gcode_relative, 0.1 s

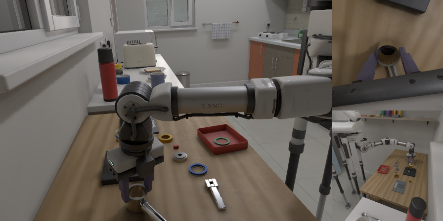R 877 -6 46, 3 -15 -99, -98 -18 0, 48. Base. Camera 1010 450 413, -40 -85 -35, -89 44 -5

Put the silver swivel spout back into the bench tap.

G91 G1 X0.0 Y-1.6 Z10.5 A0.2 B0.0 C0.0 S38.5
